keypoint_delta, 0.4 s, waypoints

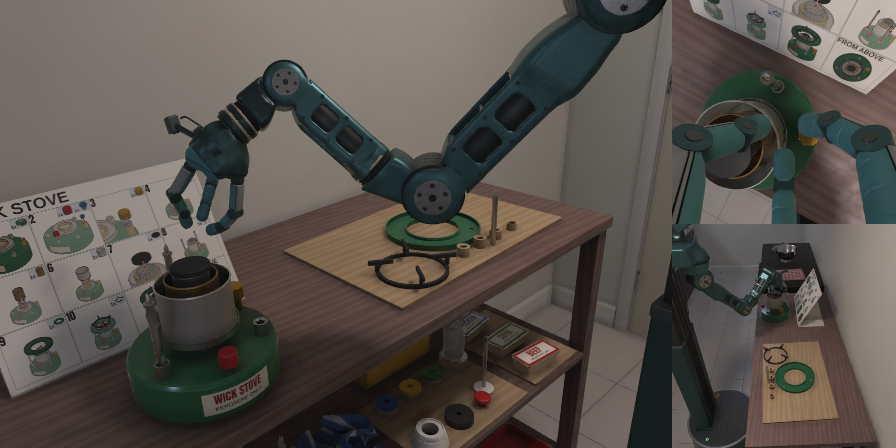R -228 317 807, -40 91 9, 76 28 59, 27, tips 0 -21 152, 19 11 153, -18 11 152. Base. Camera 557, -2 39 92, 100 6 0

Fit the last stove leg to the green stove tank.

R613530619451457543464485512t500500500i500500500m500500500 B500500500
